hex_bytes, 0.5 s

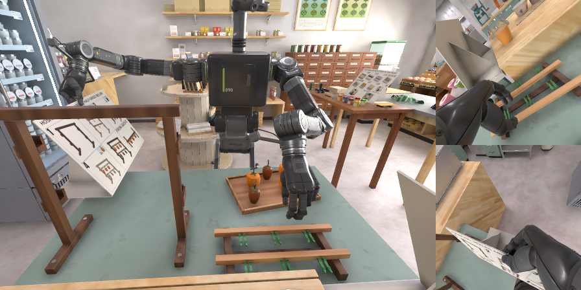R -506 172 718, 57 62 -53, -79 59 -16, 0, tips 15 38 124, 20 50 125, 2 51 125, -12 50 122, -27 48 109. L 186 376 408, 0 100 0, -5 0 100, 34, tips 15 -23 124, 24 -72 125, 6 -72 125, -10 -40 66, -22 -39 60. Base. Camera 491, 0 43 90, 100 1 0

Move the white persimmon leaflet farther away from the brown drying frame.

6BA99B97C83A87C82AFFF800800800800800800800800800800800800800800800800800800800800800A55800800800800800800800800800800800800800800800800800800
